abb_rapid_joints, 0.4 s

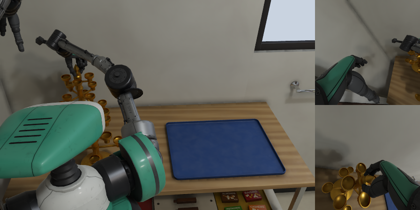R joints 130 18 -113 47 82 -92 77, 695 -250 298, 0 0 -100, 57 -82 0, 21, tips 16 32 124, 24 68 125, 6 66 125, -10 41 57, -21 41 51. L joints 156 -3 -81 41 83 -113 54, 479 -4 586, 11 3 -99, -95 -28 -12, 96, tips 15 12 123, 21 -106 124, 4 -106 125, -13 -107 122, -28 -104 102. Torso joints 187. Base. Camera -484 89 967, 68 -44 -58, -54 -84 1
T_ROB_R: MoveAbsJ [130.2,18.2,-113.5,47.0,82.5,-92.0,77.0], vmax, fine, tool0;
T_ROB_R: g_MoveTo 20.5;
T_ROB_R: Set_thumb [15.6,31.6,123.8];
T_ROB_R: Set_index [23.9,68.2,125.0];
T_ROB_R: Set_middle [6.1,66.1,124.7];
T_ROB_R: Set_ring [-10.2,41.4,56.7];
T_ROB_R: Set_little [-21.5,41.3,51.4];
T_ROB_L: MoveAbsJ [156.2,-2.9,-80.9,40.8,83.2,-112.7,54.2], vmax, fine, tool0;
T_ROB_L: g_MoveTo 96.0;
T_ROB_L: Set_thumb [15.1,12.0,123.1];
T_ROB_L: Set_index [21.1,-105.7,124.2];
T_ROB_L: Set_middle [4.0,-106.2,125.3];
T_ROB_L: Set_ring [-12.5,-106.9,121.6];
T_ROB_L: Set_little [-28.1,-104.4,102.2];
Set_torso [187.1];
Set_base [0.0,0.0,0.0];

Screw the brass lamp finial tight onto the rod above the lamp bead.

T_ROB_R: MoveAbsJ [131.8,28.5,-110.2,59.2,83.0,-80.6,58.8], vmax, fine, tool0;
T_ROB_R: g_MoveTo 24.0;
T_ROB_R: Set_thumb [14.6,29.4,124.1];
T_ROB_R: Set_index [24.1,70.4,125.3];
T_ROB_R: Set_middle [6.0,68.4,125.3];
T_ROB_R: Set_ring [-9.2,41.4,56.7];
T_ROB_R: Set_little [-20.9,41.3,51.0];
T_ROB_L: MoveAbsJ [156.4,-3.2,-81.0,40.3,83.2,-112.7,54.0], vmax, fine, tool0;
Set_base [0.1,0.0,0.0];
